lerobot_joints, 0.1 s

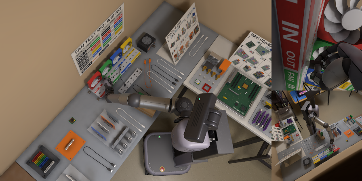R joints 88 12 -16 56 96 49 -95, 504 -500 844, -45 -69 -57, 76 -63 16, 0, tips 12 38 86, 15 55 93, 5 38 53, -8 36 47. Torso joints 827. Base. Camera 418 209 2443, -6 -36 -93, -100 5 5
{"j1.pos": 88.0, "j2.pos": 11.8, "j3.pos": -15.9, "j4.pos": 55.9, "j5.pos": 96.1, "j6.pos": 49.4, "j7.pos": -95.1, "grip.pos": 0, "thumb_x.pos": 12.3, "thumb_y.pos": 37.5, "thumb_z.pos": 86.4, "index_x.pos": 14.7, "index_y.pos": 54.9, "index_z.pos": 93.3, "middle_x.pos": 5.1, "middle_y.pos": 37.6, "middle_z.pos": 52.9, "ring_x.pos": -8.3, "ring_y.pos": 36.1, "ring_z.pos": 47.4, "t1.pos": 826.7, "forward.pos": 0.0, "left.pos": 0.0, "turn_left.pos": 0.0}

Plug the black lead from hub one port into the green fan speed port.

{"j1.pos": 87.1, "j2.pos": 10.9, "j3.pos": -17.6, "j4.pos": 56.6, "j5.pos": 95.5, "j6.pos": 48.2, "j7.pos": -92.6, "grip.pos": 0, "thumb_x.pos": 21.0, "thumb_y.pos": 60.8, "thumb_z.pos": 64.5, "index_x.pos": 24.0, "index_y.pos": 18.2, "index_z.pos": 59.5, "middle_x.pos": 5.1, "middle_y.pos": 37.6, "middle_z.pos": 52.8, "ring_x.pos": -8.3, "ring_y.pos": 35.3, "ring_z.pos": 47.8, "t1.pos": 825.6, "forward.pos": 0.0, "left.pos": -0.2, "turn_left.pos": 0.0}
